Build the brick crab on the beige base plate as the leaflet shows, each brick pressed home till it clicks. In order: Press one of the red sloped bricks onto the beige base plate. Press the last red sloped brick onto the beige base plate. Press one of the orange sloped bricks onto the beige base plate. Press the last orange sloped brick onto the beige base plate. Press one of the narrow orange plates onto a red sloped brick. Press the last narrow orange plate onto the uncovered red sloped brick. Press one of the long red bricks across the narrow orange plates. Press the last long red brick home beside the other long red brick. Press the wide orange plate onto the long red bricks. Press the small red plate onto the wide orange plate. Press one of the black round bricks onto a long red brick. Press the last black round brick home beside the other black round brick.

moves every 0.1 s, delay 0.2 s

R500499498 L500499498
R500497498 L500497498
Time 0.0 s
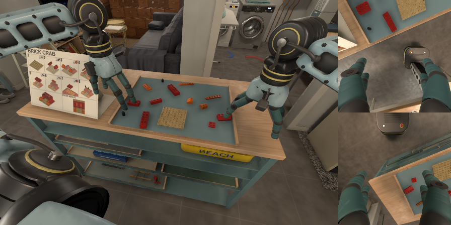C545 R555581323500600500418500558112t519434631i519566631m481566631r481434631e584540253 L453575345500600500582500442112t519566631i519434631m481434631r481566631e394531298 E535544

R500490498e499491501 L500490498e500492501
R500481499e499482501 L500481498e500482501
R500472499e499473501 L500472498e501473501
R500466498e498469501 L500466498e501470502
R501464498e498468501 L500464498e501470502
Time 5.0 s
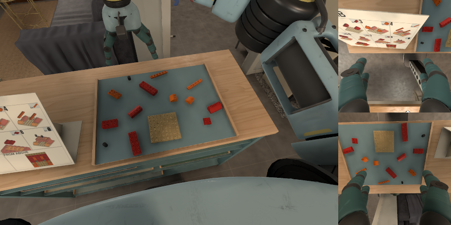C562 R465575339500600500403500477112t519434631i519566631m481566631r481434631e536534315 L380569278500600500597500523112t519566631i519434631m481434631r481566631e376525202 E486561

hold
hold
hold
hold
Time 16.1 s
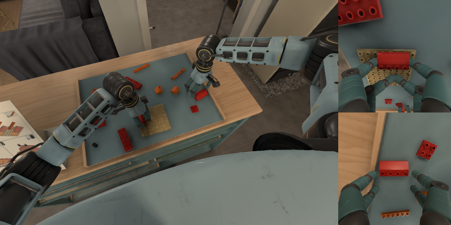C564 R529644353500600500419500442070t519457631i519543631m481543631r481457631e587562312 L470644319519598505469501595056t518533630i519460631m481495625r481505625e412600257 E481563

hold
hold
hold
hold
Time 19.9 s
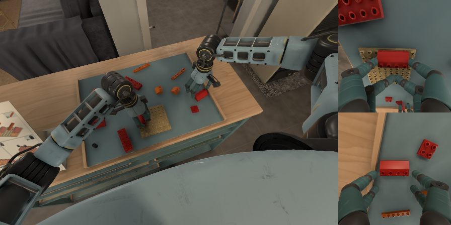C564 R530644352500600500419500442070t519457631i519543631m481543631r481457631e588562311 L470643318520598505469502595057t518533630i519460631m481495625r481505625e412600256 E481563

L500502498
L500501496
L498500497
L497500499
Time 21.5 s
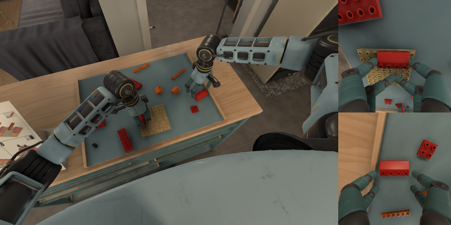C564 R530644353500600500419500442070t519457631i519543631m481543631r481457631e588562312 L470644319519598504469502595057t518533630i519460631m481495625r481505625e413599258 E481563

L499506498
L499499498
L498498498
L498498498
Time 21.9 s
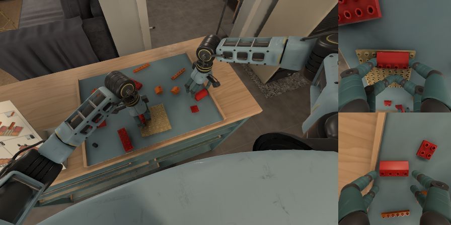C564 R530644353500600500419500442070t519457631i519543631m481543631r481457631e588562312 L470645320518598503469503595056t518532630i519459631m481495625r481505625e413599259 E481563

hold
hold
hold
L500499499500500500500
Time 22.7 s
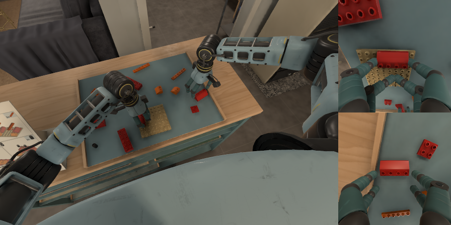C564 R530644352500600500419500442067t519459631i519542631m481542631r481458631e588561311 L470644319519598503469503595057t518532630i519459631m481495625r481506625e413599257 E481563

R499500498t500505500i500495500m500495500r500505500 Lt501510500i500491500m500483503r500518503
Rt500501500i500498500m500498500r500502500 L499497499t501521500i500481500m500465506r500535506
R497500497t500505499i500492499m500492499r500508499 L499494499t501514500i500486500m500465505r500535505
R493500494t500506500i500491499m500491499r500509499 L499489499t500505500i500495500m500473503r500527503
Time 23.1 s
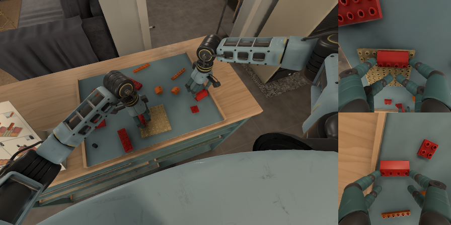C564 R530644352500600500419500442056t519464631i519536631m481536631r481464631e588562311 L470644319519598503469503595070t518539631i519453631m481486626r481514627e413599257 E481563

R490500492i500491499m500491499r500509499 L495481494500504501500i500505499r500515500e497498500
R487499490t500508500i500491499m500493499r500507499 L486473485500510502500i500509500m500493500
R489500491t500508499i500490499 L474472473500521503500i500508500m500496500
R492500493t500506499i500492499m500499500r500501500 L462478462500533505500r500502500
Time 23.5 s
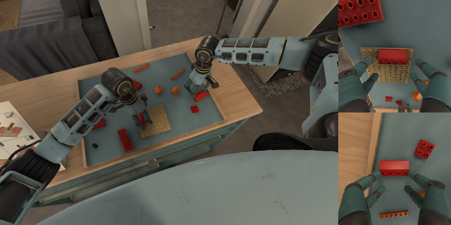C564 R528644351500600500419500442053t519465631i519534631m481528630r481472630e587562311 L469640318518598503471503596087t518549631i519446631m481455631r481545631e412599258 E481563

Rt500505499i500494499m500502500r500498500 L453487454500543507500
Rt500504500i500495500m500504501r500496501 L449494450501549508500
Rt500503500i500496500m500504501r500496501 L448498448501550508500
Ri500497500m500504501r500496501 L448499447502551507500
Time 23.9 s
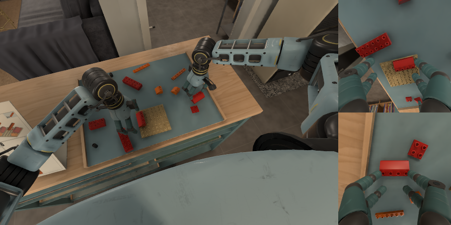C564 R526645349501600500419500442052t519466631i519534631m481527630r481473630e587562312 L458633307513599499506501600081t518548631i519451631m481452631r481548631e402596253 E481563

L450500448503548506500
Rt500503500i500497500m500502500r500498500 L454500452503544505500
Ri500498500m500502500r500498500 L462500460503537504500
L472500470502528503500
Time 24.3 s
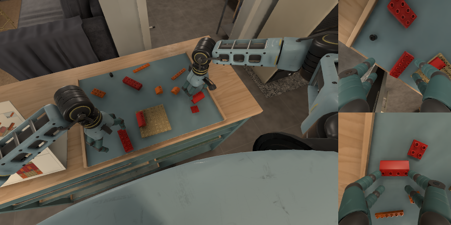C564 R526644349500600500419500442053t519465631i519535631m481531631r481469631e587562312 L441633291504600498557499582080t518548631i519452631m481452631r481548631e387589241 E481563

L482500481501518502500
hold
Rt500502500 L496500495500504501500
Rm500501500r500499500 L499500498
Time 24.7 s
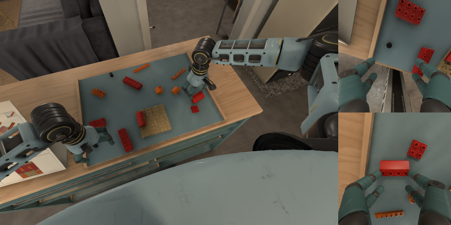C564 R526644350500600500419500442053t519465631i519535631m481532631r481468631e587562312 L432633282500600500579499562080t518548631i519452631m481452631r481548631e378580229 E481563

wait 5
L501500500
hold
hold
hold
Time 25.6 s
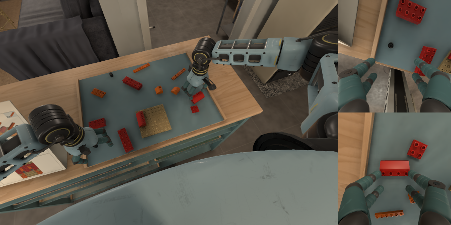C564 R526644349500600500419500442054t519465631i519535631m481532631r481468631e587562312 L432633282500600500580500560080t518548631i519452631m481452631r481548631e377580228 E481563

R500499499i500498500
Rt500501500i500499500
Rt500499500i500501500m500501500r500499500
R500499500t500496500i500503500m500504500r500496500
R500498499t500494500i500506500m500506500r500494500
R500496499t500492500i500508500m500509500r500491500
R500492499t500495500i500505500
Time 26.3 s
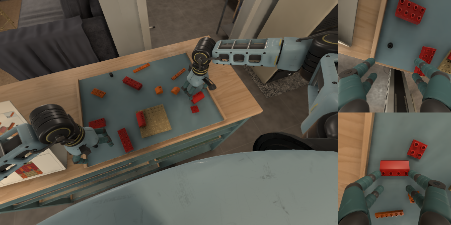C564 R526644349500600500419500442056t519464631i519536631m481533631r481467631e587562312 L432633282500600500580500560080t518548631i519452631m481452631r481548631e377580228 E481563

R501488499502500501500
R503484497507501505500
R505481494513501509500
R505484493515501511500m500501500r500499500
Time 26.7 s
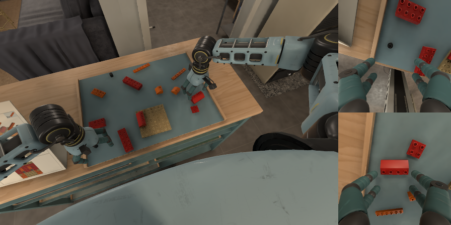C564 R526642349500600500419500442069t519457631i519542631m481541631r481459631e587562312 L432633282500600500580500560080t518548631i519452631m481452631r481548631e377580228 E481563

R505490493513500510500
R503496495
R501499497
R499499499501500501500
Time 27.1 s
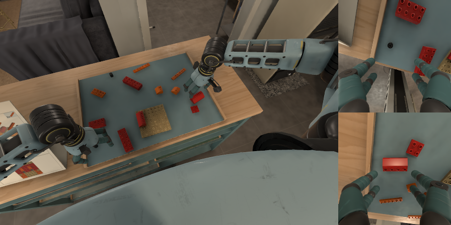C564 R527637348491598514418501443069t519457631i519542631m481542631r481458631e596559306 L432633282500600500580500560080t518548631i519452631m481452631r481548631e377580228 E481563

hold
R500499499
hold
hold
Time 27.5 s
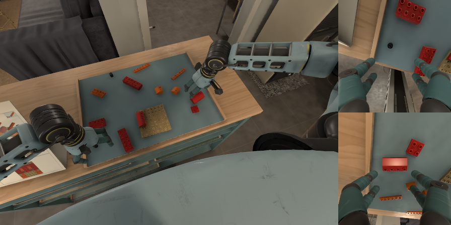C564 R527637348488598517418500442069t519457631i519542631m481542631r481458631e598559304 L432633282500600500580500560080t518548631i519452631m481452631r481548631e377580228 E481563

hold
hold
R501500499
hold
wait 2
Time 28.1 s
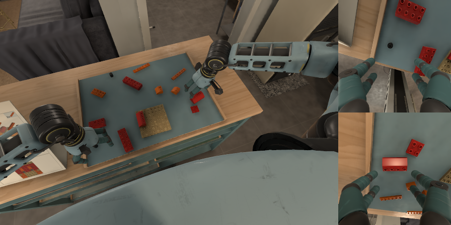C564 R527637348488598517418500442069t519457631i519542631m481542631r481458631e598559304 L432633282500600500580500560080t518548631i519452631m481452631r481548631e377580228 E481563

hold
R499505498t500493500i500507500m500507500r500493500
R499511498
R499516498
R500517498
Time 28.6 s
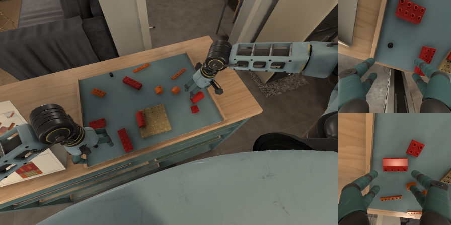C564 R527638348488598517418500442070t519456631i519543631m481543631r481457631e598559304 L432633282500600500580500560080t518548631i519452631m481452631r481548631e377580228 E481563

R500515498
R500512499
R500509499
R500506499
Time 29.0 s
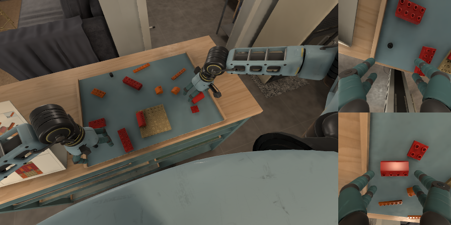C564 R527643348488598517418500443082t519451631i519549631m481549631r481451631e597561305 L432633282500600500580500560080t518548631i519452631m481452631r481548631e377580228 E481563

hold
hold
hold
hold
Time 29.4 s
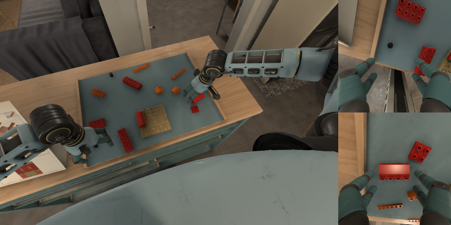C564 R527645347488598517418500442082t519451631i519549631m481549631r481451631e596562305 L432633282500600500580500560080t518548631i519452631m481452631r481548631e377580228 E481563

R500500499t500511500i500489500m500488500r500512500
hold
R500501499t500511500i500489500m500488500r500512500
Rt500511500i500489500m500488500r500512500
Rt500512500i500489500m500488500r500512500
